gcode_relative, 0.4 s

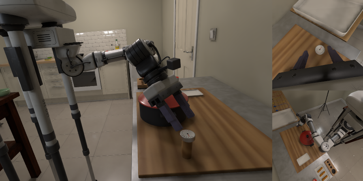R 667 -416 124, 47 -42 -78, -68 -73 -1, 65. Camera 546 -765 345, 0 94 -34, 100 -3 -7

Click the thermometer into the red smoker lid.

G91 G1 X-0.4 Y-2.1 Z-1.2
